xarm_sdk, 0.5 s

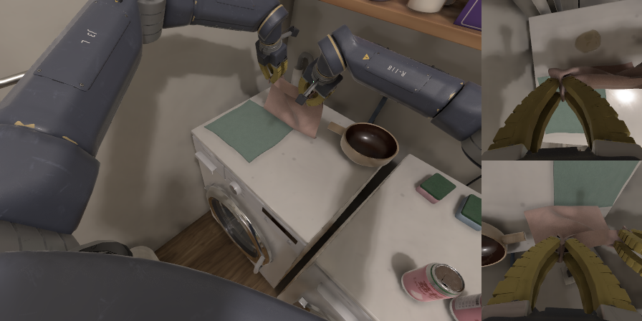R 751 37 179, 46 16 -88, 37 86 35, 5. L 825 181 179, 37 -7 -93, -44 -89 -11, 2. Head 21 52. Camera 90 27 628, 58 22 -79, 36 -93 0
right.set_servo_cartesian([750.8, 37.3, 178.8, 158.2, 19.4, 148.9])
right.set_gripper_position(41)
left.set_servo_cartesian([825.4, 181.1, 179.0, -173.2, -21.2, -28.5])
left.set_gripper_position(18)
head.move(21.1, 52.0)

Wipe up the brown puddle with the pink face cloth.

right.set_servo_cartesian([820.0, 25.4, 102.4, 157.3, 20.0, 148.3])
right.set_gripper_position(52)
left.set_servo_cartesian([895.8, 168.7, 103.0, -170.6, -28.7, -29.4])
